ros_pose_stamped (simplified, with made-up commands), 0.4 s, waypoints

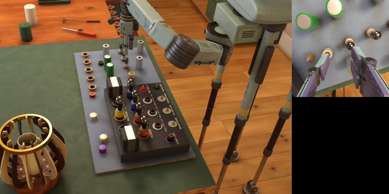R 599 -130 133, 0 0 -100, -39 -92 0, 37. Base. Camera 881 1125 952, -22 -73 -65, -97 24 6
pose: {position: {x: 0.5993, y: -0.1298, z: 0.1331}, orientation: {x: -0.980, y: 0.200, z: 0.001, w: 0.002}}
gripper: {position: 0.0372}
base: {forward: 0.0000, left: 0.0000, turn_left: 0.000}

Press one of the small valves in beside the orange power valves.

pose: {position: {x: 0.5953, y: -0.1536, z: 0.1031}, orientation: {x: -0.981, y: 0.194, z: 0.001, w: -0.001}}
base: {forward: -0.0005, left: -0.0004, turn_left: 0.000}
